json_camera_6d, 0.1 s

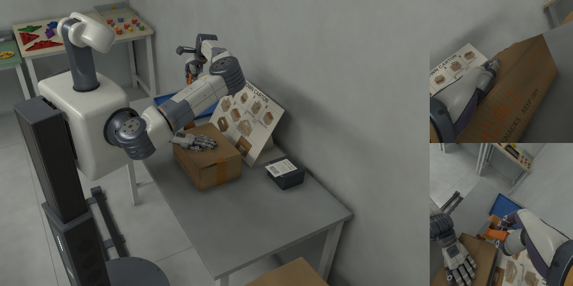R -96 -256 1672, -5 87 50, -40 -47 79, 19, tips 14 32 123, 25 65 126, 5 67 127, -10 43 56, -22 42 51. L -83 62 1748, 44 77 46, -89 31 33, 28, tips 49 -106 74, 27 -143 97, 4 -154 102, -18 -145 97, -40 -123 85. Base. Camera 1154, 0 -80 -59
{"right": {"position": [-0.096, -0.256, 1.672], "rotation": [-0.915, 0.157, -0.370, -0.399, -0.473, 0.785], "gripper": 0.019, "thumb": [0.014, 0.032, 0.123], "index": [0.025, 0.065, 0.126], "middle": [0.005, 0.067, 0.127], "ring": [-0.010, 0.043, 0.056], "little": [-0.022, 0.042, 0.051]}, "left": {"position": [-0.083, 0.062, 1.748], "rotation": [-0.116, 0.556, -0.823, -0.890, 0.309, 0.334], "gripper": 0.028, "thumb": [0.049, -0.106, 0.074], "index": [0.027, -0.143, 0.097], "middle": [0.004, -0.154, 0.102], "ring": [-0.018, -0.145, 0.097], "little": [-0.040, -0.123, 0.085]}, "base": [0.000, 0.000, 0.000]}

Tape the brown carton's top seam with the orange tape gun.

{"right": {"position": [-0.080, -0.237, 1.653], "rotation": [-0.916, 0.151, -0.373, -0.393, -0.537, 0.746], "gripper": 0.004, "thumb": [0.020, 0.065, 0.108], "index": [0.020, 0.042, 0.117], "middle": [0.005, 0.040, 0.114], "ring": [-0.011, 0.042, 0.056], "little": [-0.021, 0.042, 0.051]}, "left": {"position": [-0.087, 0.075, 1.757], "rotation": [-0.116, 0.542, -0.832, -0.915, 0.267, 0.301], "gripper": 0.024, "thumb": [0.049, -0.105, 0.075], "index": [0.026, -0.141, 0.099], "middle": [0.004, -0.147, 0.109], "ring": [-0.017, -0.134, 0.108], "little": [-0.040, -0.121, 0.087]}, "base": [0.000, 0.000, 0.000]}
